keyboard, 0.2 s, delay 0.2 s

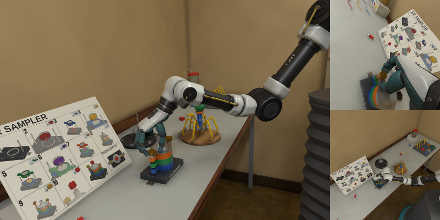R -67 349 744, 0 100 0, -96 -1 -29, 33, tips 17 22 125, 24 70 125, 7 70 125, -10 41 62, -21 39 58. Base. Camera 461, -2 28 96, 100 7 0

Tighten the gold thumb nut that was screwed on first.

> f1 s1 q13 x2 thumb 1 1 0 middle 1 0 0 ring -1 0 1
